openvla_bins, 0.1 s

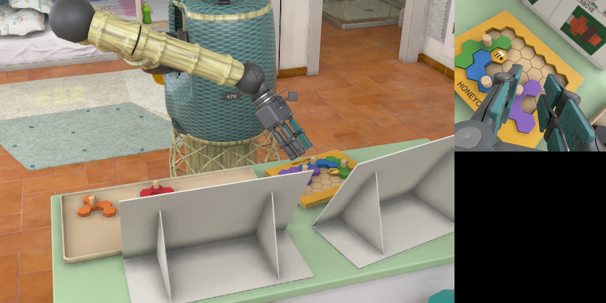R 194 -10 1597, 58 82 3, -53 40 -75, 32. Camera 853, -2 -88 -47

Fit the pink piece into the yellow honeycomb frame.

121 130 123 128 141 135 72
